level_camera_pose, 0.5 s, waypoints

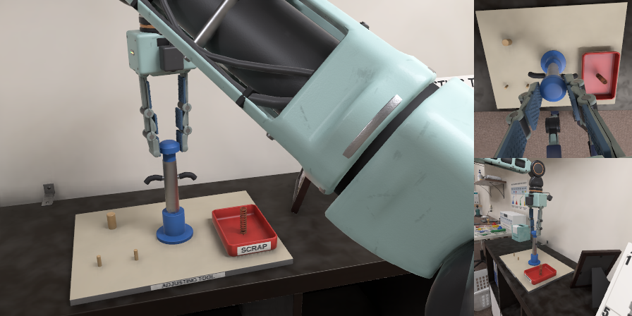R -120 268 731, -1 100 1, 88 0 48, 36. Camera 466, 0 38 92, 100 1 0
R470567433499600501588500548036

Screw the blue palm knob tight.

R470567433499600501588500547055
